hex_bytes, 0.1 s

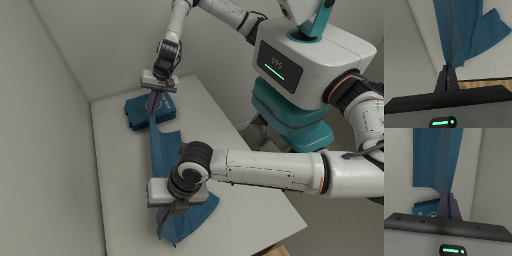R -196 564 602, -39 92 -8, -90 -40 -18, 5. L -113 564 186, -40 91 -8, 90 40 18, 4. Base. Camera 747, -4 75 66, 100 6 0

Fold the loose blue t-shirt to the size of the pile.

7FB7ED7F97F480D804FFF7FF8107F480B8027FFFF8800800800
